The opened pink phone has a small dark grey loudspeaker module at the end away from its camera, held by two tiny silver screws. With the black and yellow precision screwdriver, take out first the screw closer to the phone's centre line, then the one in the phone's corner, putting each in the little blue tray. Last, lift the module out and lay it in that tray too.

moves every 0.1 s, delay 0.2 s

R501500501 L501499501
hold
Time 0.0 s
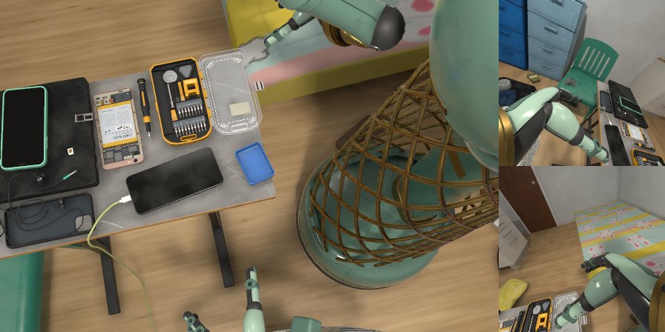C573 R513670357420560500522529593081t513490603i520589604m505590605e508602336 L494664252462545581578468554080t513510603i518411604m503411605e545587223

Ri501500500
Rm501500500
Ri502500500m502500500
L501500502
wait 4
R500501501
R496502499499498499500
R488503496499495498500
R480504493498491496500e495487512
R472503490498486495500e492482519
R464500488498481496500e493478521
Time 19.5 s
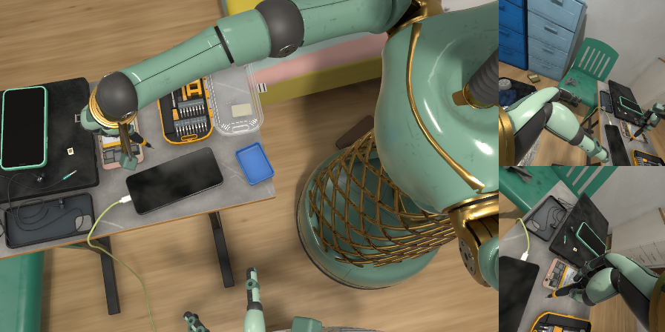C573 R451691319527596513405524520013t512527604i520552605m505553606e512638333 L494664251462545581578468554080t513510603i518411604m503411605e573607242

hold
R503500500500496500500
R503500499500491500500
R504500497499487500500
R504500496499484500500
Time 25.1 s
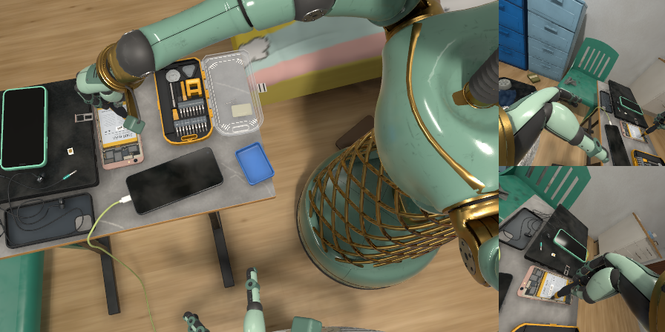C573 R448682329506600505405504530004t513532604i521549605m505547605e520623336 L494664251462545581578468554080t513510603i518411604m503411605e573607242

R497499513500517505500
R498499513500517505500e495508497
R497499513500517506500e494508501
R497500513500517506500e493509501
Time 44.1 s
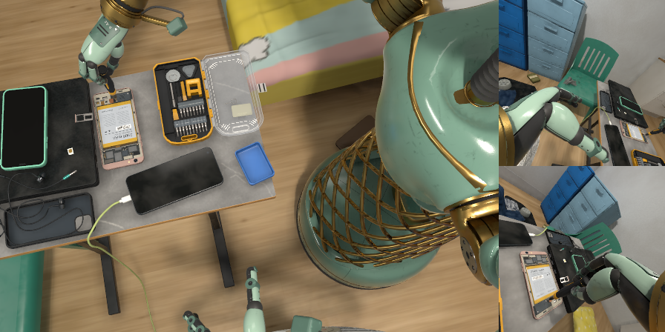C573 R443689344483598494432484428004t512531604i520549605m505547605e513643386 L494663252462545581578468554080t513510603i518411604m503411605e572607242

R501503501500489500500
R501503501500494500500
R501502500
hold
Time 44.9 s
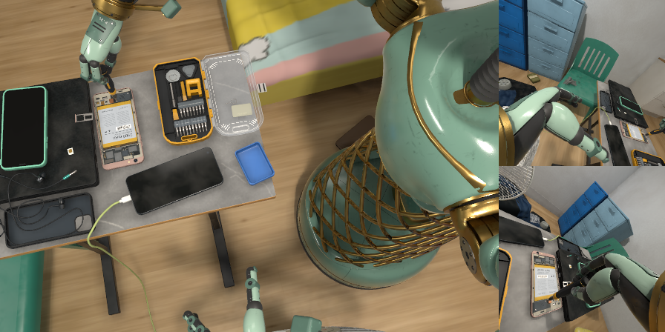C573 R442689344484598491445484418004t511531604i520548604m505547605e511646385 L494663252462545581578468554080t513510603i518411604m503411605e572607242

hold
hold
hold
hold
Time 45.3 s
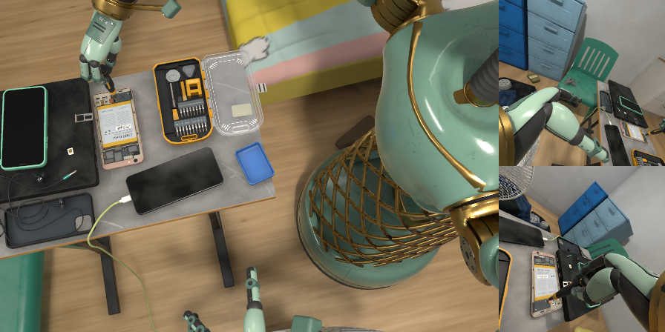C573 R442689344484598491445484418004t511531604i520548604m505547605e511646385 L494663252462545581578468554080t513510603i518411604m503411605e572607242

hold
Rt503515495
hold
hold
hold
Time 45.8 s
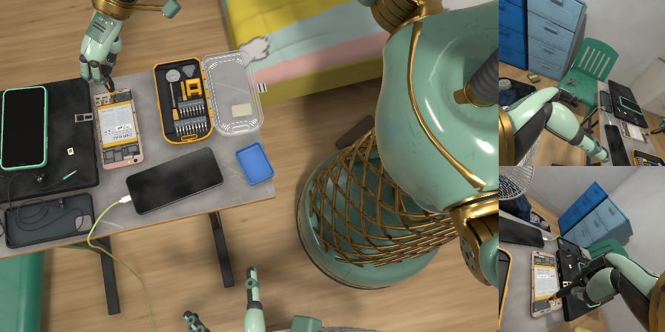C573 R442689344484598491445484418004t511531604i520548604m505547605e511646385 L494663252462545581578468554080t513510603i518411604m503411605e572607242

hold
hold
hold
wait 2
Rt504516494
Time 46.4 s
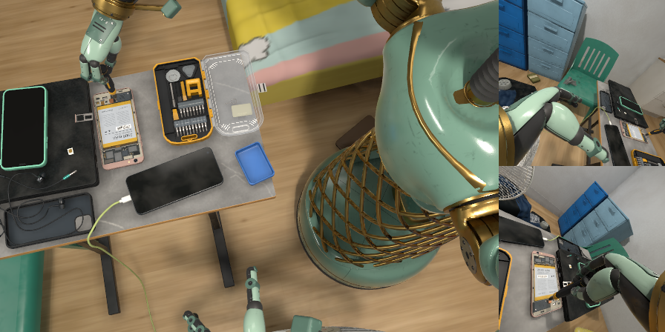C573 R442689344484598491445484418004t511531604i520548604m505547605e511646385 L494663252462545581578468554080t513510603i518411604m503411605e572607242

hold
hold
hold
hold
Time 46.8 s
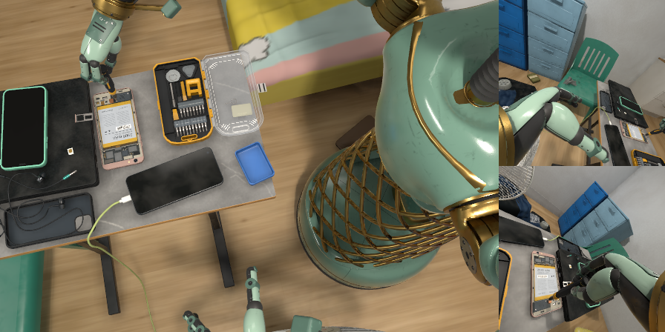C573 R442689344484598491445484418004t512531604i520548604m505547605e511646385 L494663252462545581578468554080t513510603i518411604m503411605e572607242

hold
hold
hold
hold
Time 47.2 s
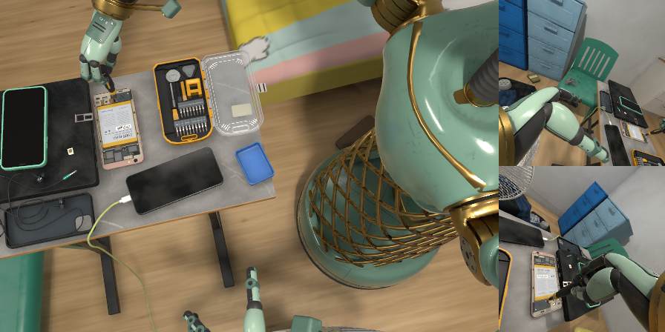C573 R442689344484598491445484418004t512531604i520548604m505547605e511646385 L494663252462545581578468554080t513510603i518411604m503411605e572607242

hold
hold
hold
hold
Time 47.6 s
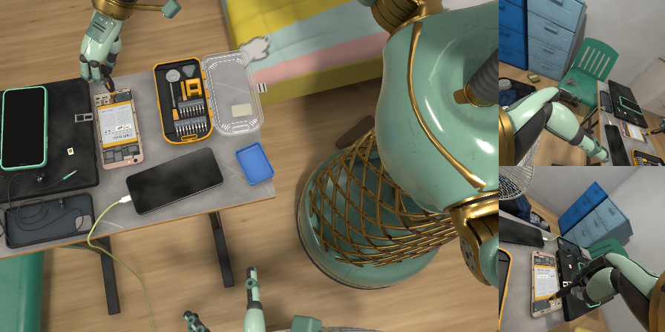C573 R442689344484598491445484418004t512531604i520548604m505547605e511646385 L494663252462545581578468554080t513510603i518411604m503411605e572607242

hold
hold
hold
hold
hold
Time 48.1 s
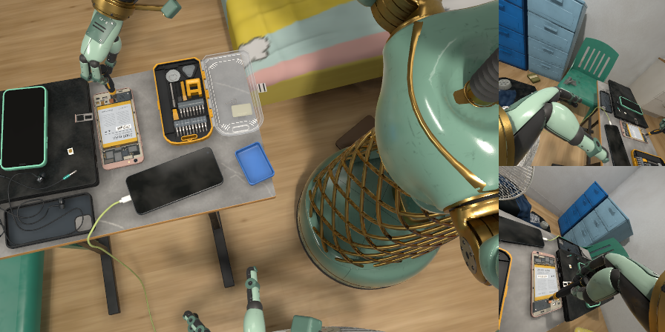C573 R442689344484598491445484418004t512531604i520548604m505547605e511646385 L494663252462545581578468554080t513510603i518411604m503411605e572607242

hold
hold
hold
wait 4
R502500500
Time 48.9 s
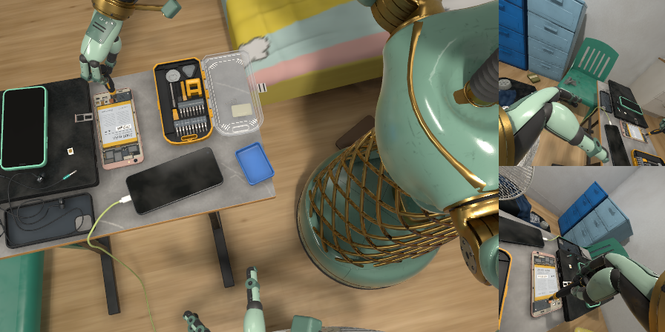C573 R442689344484598491445484418004t512531604i520548604m505547605e511646385 L494663252462545581578468554080t513510603i518411604m503411605e572607242

R502498500
R501496500
R502495500
R502496500
hold
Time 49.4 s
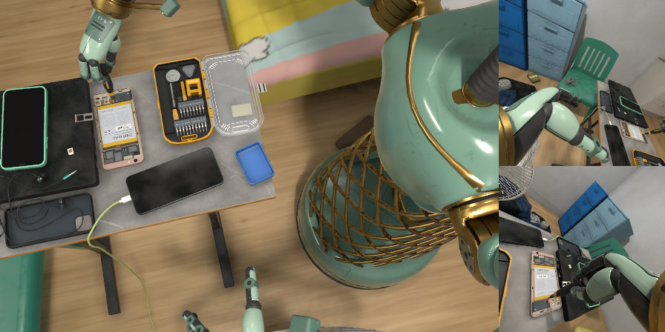C573 R442688344485598491445484418004t512531604i520548604m505547605e512646385 L494664252462545581578468554080t513510603i518411604m503411605e573607242

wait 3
R502499499
R502499498
R502499498
hold
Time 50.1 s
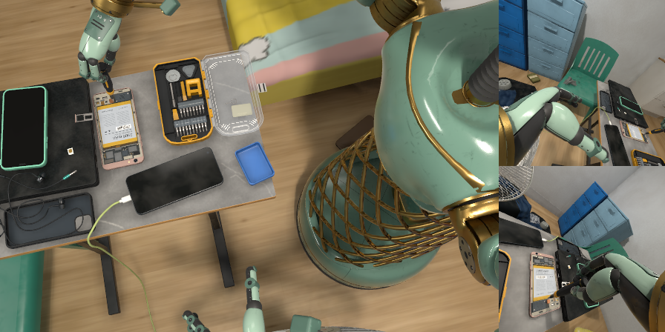C573 R442687344485598491445484418004t512531604i520548604m505547605e512645385 L494663252462545581578468554080t513510603i518411604m503411605e573607242

hold
R502500500500515500500
R502500499499530500500
R503499498498534500500e508469494
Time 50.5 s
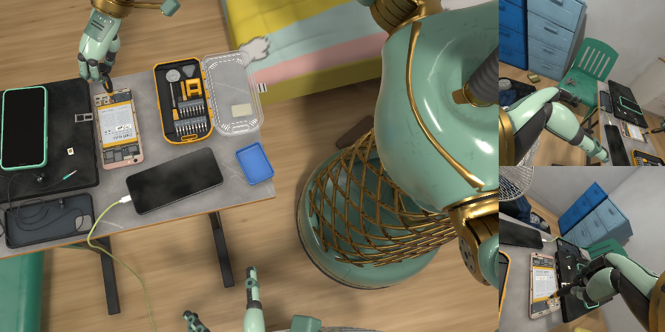C573 R442687343484598492442484420004t512531604i520548604m505547605e513643386 L494663252462545581578468554080t513510603i518411604m503411605e573607242

R503500497498534499500
R503501497498534499500
R502501500498535499500e505459435
R502499502498540499500
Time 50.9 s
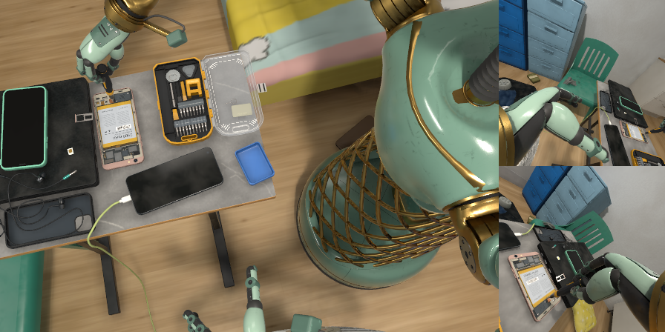C573 R443687343483598498411483458004t512531604i520548604m505547605e516626376 L494663252462545581578468554080t513510603i518411604m503411605e573607242

R501498501498545500500
R499499500498549500500
R499501500497551500500
R501502500497546499500i498490496m500492496
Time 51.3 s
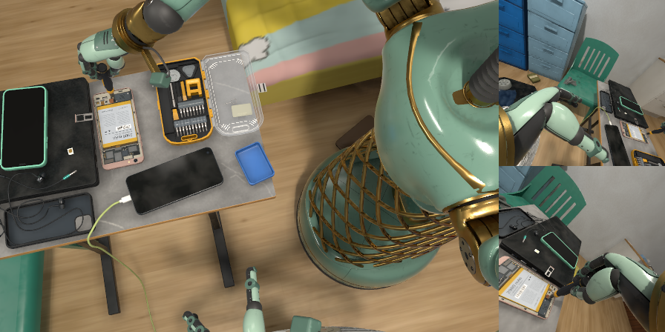C573 R442686343484599506403483519004t512531604i520548604m505547605e518620348 L494664251462545581578468554080t513510603i518411604m503411605e573607242

R501502500498538499500
R501502501498534499500
R502503500499522499500
R503504501500508500500
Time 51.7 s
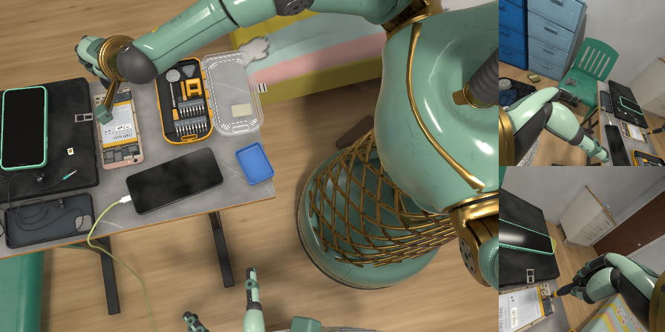C573 R442687343491599511435486575004t513531604i520548604m506547605e512633339 L494664251462545581578468554080t513510603i518411604m503411605e573607242

hold
hold
R502500501
hold
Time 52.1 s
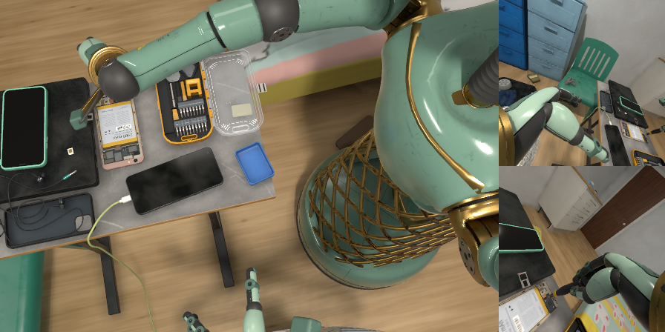C573 R442688343493599512446486583004t513531604i520548604m506547605e511636338 L494664252462545581578468554080t513510603i518411604m503411605e573607242

hold
hold
R502500503
hold
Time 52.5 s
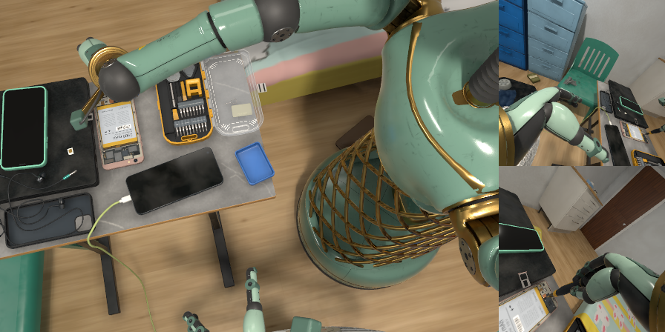C573 R442688343493599512446486583004t513531604i520548604m506547605e511636338 L494664251462545581578468554080t513510603i518411604m503411605e573607242

R502500503
hold
hold
R503500501498500498500
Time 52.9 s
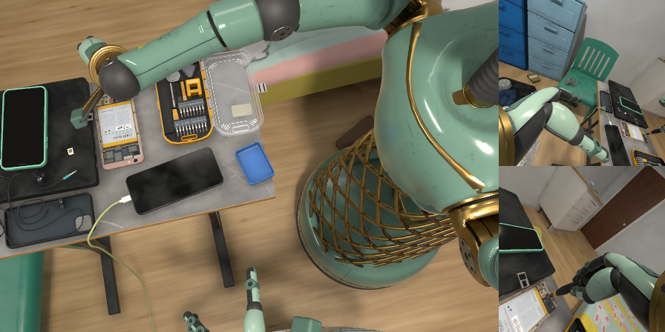C573 R442688343493599512446486583004t513531604i520548604m506547605e511636338 L494664252462545581578468554080t513510603i518411604m503411605e573607242

R503500501496500496500
R502500501497500497500
R502500502
hold
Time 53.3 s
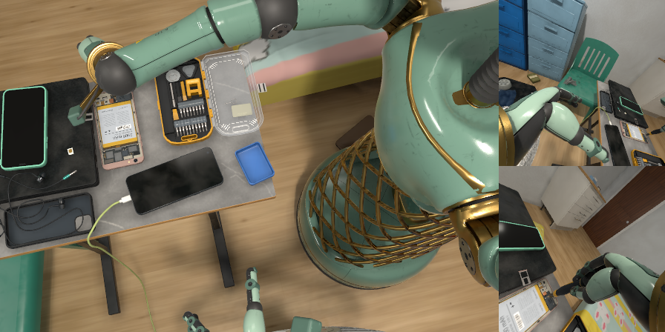C573 R442688343497600508446491583004t513531604i520548604m506547605e510637339 L494664252462545581578468554080t513510603i518411604m503411605e573607242

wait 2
R502501501
R502501500
R502501500
R502502501
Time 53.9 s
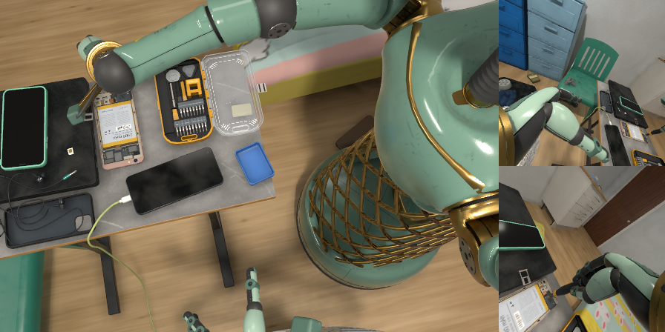C573 R442688343497600508446491583004t513531604i520548604m506547605e510637339 L494664251462545581578468554080t513510603i518411604m503411605e573607242

R502503502
R502503502
hold
hold
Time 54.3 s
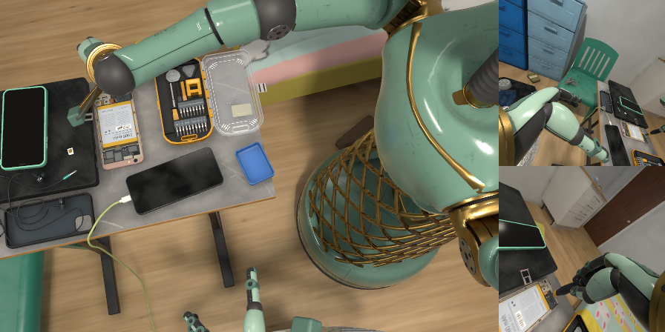C573 R442688343496600508446491583004t513531604i520548604m506547605e510637339 L494663251462545581578468554080t513510603i518411604m503411605e573607242

R502500501
R502497501
hold
hold
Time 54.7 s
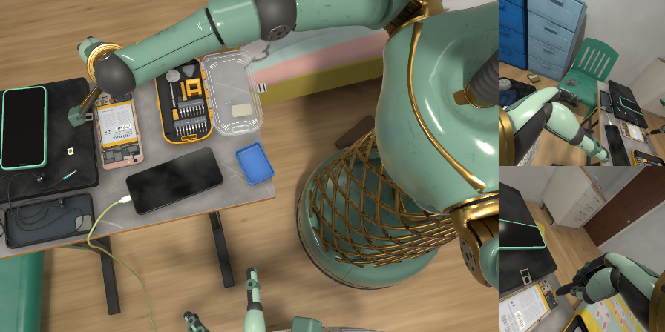C573 R442688343497600508446491583004t513531604i520548604m506547605e510637339 L494664251462545581578468554080t513510603i518411604m503411605e573607242

hold
hold
R502501503
hold
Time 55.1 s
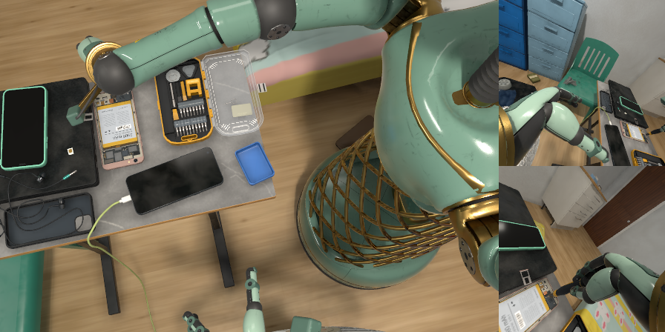C573 R442688343497600508446491583004t513531604i520548604m506547605e510637339 L494664251462545581578468554080t513510603i518411604m503411605e573607242

R503501503
R503502502
R502502501
R502503501
